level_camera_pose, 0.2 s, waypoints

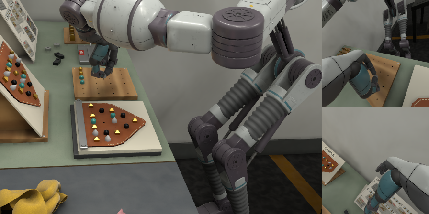R -387 157 1515, 0 100 0, -91 0 -41, 119, tips 21 -14 152, 30 130 154, 6 130 155. L -136 518 1313, -3 100 -4, -39 -5 -92, 0, tips 24 -43 133, 27 -70 136, 9 -54 81. Camera 1357, 3 42 91, 100 -8 0
R403539629500600500409500459119t500500500i500500500m500500500 L466629578497600496461495408000t500500500i500500500m500500500

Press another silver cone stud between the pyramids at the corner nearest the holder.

L465629564497600496461495408001t502492497i502508496m500499498
